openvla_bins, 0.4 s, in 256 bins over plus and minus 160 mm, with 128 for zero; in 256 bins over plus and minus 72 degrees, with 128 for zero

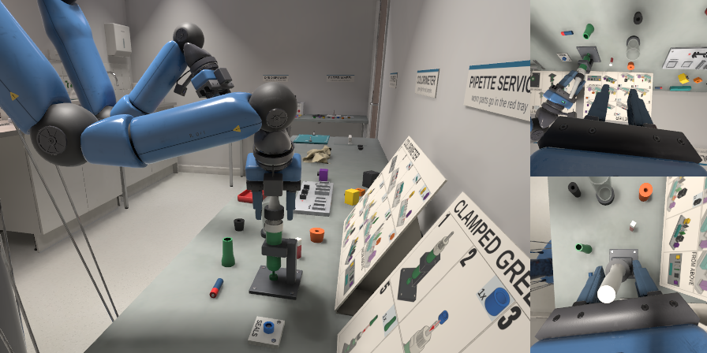R 18 67 675, 3 78 62, 100 1 -5, 49. L -83 -143 855, 47 88 0, 46 -25 86, 34. Base. Camera 414, 0 -96 -28

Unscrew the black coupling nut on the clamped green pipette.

127 128 128 128 137 130 72 128 128 128 128 128 128 92 128 128 128
